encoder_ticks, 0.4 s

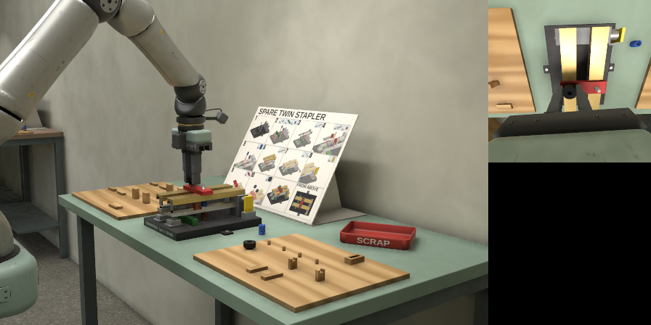R joints 5 34 28 95 -19 55 26, 567 140 114, 1 0 -100, 6 -100 0, 24. Torso joints 486. Base. Camera -118 -1070 373, 56 81 -16, 82 -57 0
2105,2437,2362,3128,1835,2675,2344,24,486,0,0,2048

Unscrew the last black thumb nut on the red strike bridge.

2205,2476,2512,3130,1727,2708,1789,0,487,0,0,2048
